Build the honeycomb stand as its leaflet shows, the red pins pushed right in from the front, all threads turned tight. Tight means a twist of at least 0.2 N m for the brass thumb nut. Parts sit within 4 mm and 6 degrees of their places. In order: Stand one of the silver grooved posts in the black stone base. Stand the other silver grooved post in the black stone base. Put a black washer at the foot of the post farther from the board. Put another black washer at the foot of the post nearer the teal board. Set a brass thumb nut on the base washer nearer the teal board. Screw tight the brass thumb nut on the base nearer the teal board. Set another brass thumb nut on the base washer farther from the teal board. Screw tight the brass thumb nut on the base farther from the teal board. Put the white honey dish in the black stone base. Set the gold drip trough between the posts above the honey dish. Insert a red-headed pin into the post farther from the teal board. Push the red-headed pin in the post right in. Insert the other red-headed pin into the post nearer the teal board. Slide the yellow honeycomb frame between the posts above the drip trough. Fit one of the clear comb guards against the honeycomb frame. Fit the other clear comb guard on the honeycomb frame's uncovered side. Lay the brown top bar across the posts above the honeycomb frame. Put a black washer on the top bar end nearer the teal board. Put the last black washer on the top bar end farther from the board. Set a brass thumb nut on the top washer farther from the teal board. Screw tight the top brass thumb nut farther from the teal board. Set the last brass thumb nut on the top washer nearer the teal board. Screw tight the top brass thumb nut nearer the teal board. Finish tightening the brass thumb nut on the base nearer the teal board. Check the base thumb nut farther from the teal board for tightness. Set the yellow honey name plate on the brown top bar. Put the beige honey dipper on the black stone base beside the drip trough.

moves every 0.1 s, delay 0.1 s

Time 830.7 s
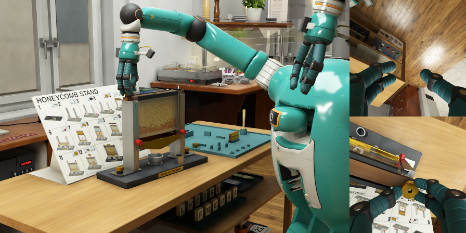C512 R465551600495599486470485406015t500485644i512518647m488516647e519505661 L568534482473596498497497400038t500528646i512473646m488473647e644517463

Rt500520490m500481491
hold
Rt500510496i500489496m500490496
Rt500500501i500499500m500500501
Rt500498500i500502500m500502500
Rt500498500i500503500m500503500
Rt500497499i500503499m500503499
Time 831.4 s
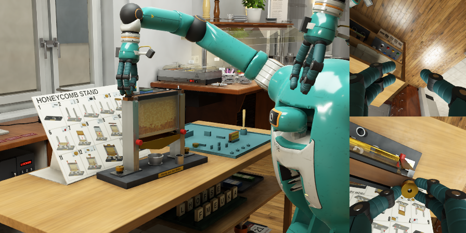C512 R465551600495599485470485406019t500482645i512520648m488517647e519505661 L568534482473596498497497400038t500528646i512473646m488473647e644517463

Rm500503500
Rt500498500
Rt500498501i500501500m500503500
R500501500501489501500t500498501
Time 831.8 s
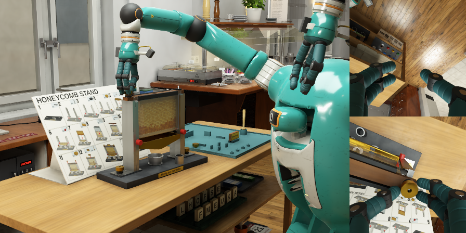C512 R465551600495599485469484406025t500479644i512522647m488520647e519505661 L568534482473596498497497400038t500528646i512473646m488473647e644517463

R500501499502469504500t500498501
R500500499502455506500t500498501
R499500499502451506500
R499500499502450506500
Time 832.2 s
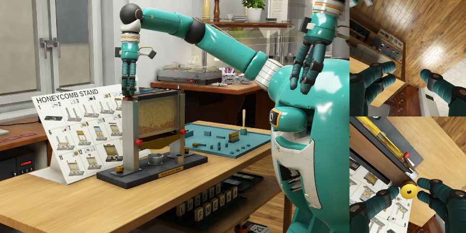C512 R465551600495599485528487405028t500477645i512522647m488522647e518507661 L568534482473596498497497400038t500528646i512473646m488473647e644517463

R500500499502450506500t500499500
R500500499502450507500e499502501
R500500500503450507500
R501499499503450507500
